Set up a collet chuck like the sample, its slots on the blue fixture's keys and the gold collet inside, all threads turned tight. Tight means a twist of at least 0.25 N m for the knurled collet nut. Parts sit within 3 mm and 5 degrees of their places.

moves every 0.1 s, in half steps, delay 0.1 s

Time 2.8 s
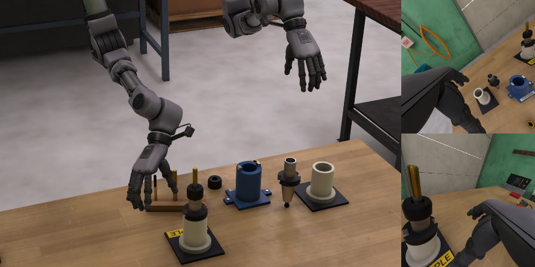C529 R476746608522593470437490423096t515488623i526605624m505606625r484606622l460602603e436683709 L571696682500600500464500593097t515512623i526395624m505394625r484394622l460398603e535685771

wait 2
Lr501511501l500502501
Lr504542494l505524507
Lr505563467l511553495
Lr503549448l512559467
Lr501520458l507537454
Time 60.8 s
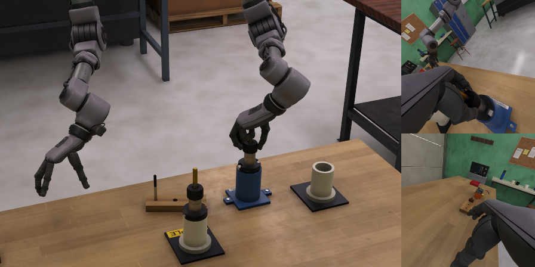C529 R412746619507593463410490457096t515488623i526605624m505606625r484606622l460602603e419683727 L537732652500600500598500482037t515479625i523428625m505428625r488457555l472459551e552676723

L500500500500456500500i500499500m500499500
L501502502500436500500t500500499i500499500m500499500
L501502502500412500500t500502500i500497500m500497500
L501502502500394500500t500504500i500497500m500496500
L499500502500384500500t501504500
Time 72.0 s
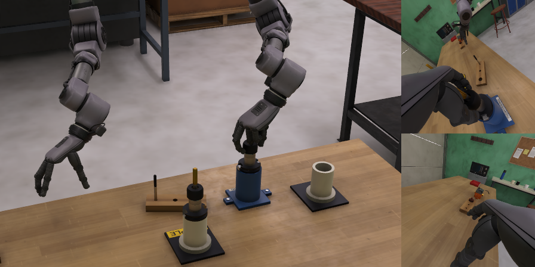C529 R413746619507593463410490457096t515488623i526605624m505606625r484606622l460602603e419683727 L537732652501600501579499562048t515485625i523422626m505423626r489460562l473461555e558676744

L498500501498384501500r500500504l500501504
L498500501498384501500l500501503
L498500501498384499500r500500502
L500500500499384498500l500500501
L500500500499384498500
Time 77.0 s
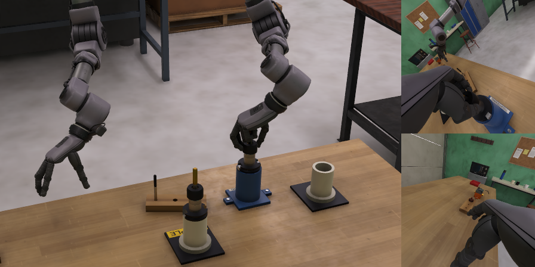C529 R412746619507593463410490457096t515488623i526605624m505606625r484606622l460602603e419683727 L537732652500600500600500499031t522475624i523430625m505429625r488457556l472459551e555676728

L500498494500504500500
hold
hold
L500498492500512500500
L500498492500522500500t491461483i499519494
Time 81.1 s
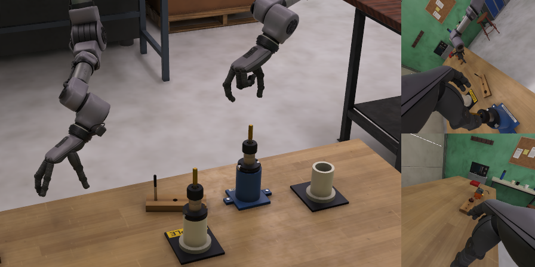C529 R412746618507593463410490457096t515488623i526605624m505606625r484606622l460602603e419683727 L533701666505598480596501527066t515494624i524413625m505413625r489460566l473462559e595633748

hold
hold
hold
hold
hold
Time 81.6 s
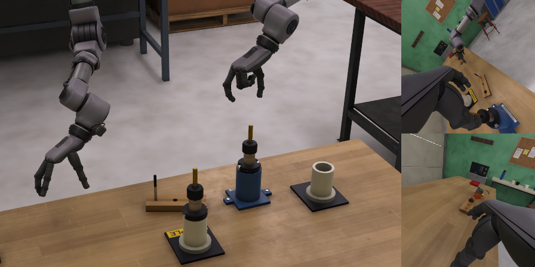C529 R412746618507593463410490457096t515488623i526605624m505606625r484606622l460602603e419683727 L533701666505598480596501527066t515494624i524413625m505413625r489460566l473462559e595633748

done
